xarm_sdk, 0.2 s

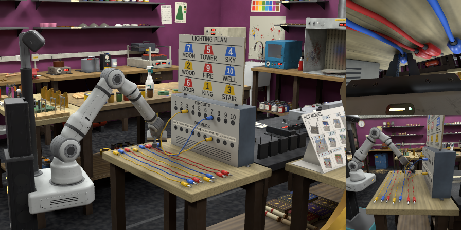R 632 257 866, 31 63 -71, -90 44 0, 16. Base. Camera -300 -2013 1587, 40 89 -22, 91 -41 0
arm.set_servo_cartesian([632.3, 257.3, 865.6, 179.7, 44.8, -116.4])
arm.set_gripper_position(126)
base.move(0.0, 0.0, 0.0)

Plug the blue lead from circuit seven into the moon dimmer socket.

arm.set_servo_cartesian([632.3, 257.4, 875.4, 179.6, 44.8, -118.1])
arm.set_gripper_position(2)
base.move(0.2, 0.0, 0.0)
